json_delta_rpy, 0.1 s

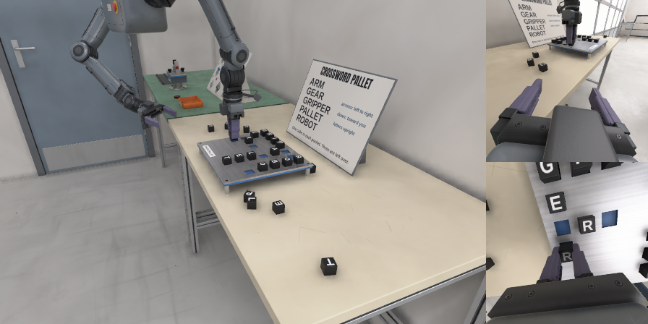R 114 -545 908, 0 0 -100, -25 -97 0, 24. L 1 -183 894, 34 -92 -18, -93 -31 -18, 94. Base. Camera -478 -1437 1324, 52 73 -45, 81 -58 -2

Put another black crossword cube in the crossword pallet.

{"right": {"position": {"x": 0.1, "y": 0.0, "z": -1.9}, "grip": 0.16}}
